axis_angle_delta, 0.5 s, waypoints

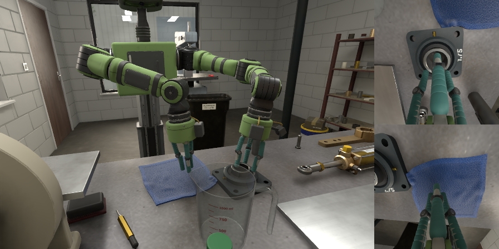R 539 78 60, 6 10 -99, 54 -84 -5, 18. L 575 252 62, 0 -19 -98, -86 -50 9, 43. Camera 1049 -37 372, -92 21 -32, 24 97 -3

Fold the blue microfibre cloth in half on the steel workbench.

right position: 1.4 6.4 1.0; rotation: 0.82 -0.49 0.29 7.5; gripper: 0.9
left position: 0.1 -0.7 0.2; rotation: -0.91 -0.19 -0.37 0.7; gripper: 4.0
